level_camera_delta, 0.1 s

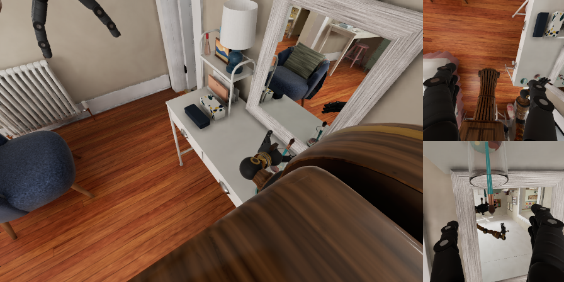R 290 638 489, 69 34 64, -68 0 73, 126, tips 0 -76 145, 23 74 146, 0 74 146, -23 75 146. L -297 198 464, 0 100 0, 84 0 54, 126, tips 0 76 145, 23 -74 147, 0 -74 147, -23 -74 147. Camera 818, 0 78 63, 100 0 0

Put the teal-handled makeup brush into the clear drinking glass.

R477479478500500500500t500500500i500500500m500500500r500500500 L500500500500500500500
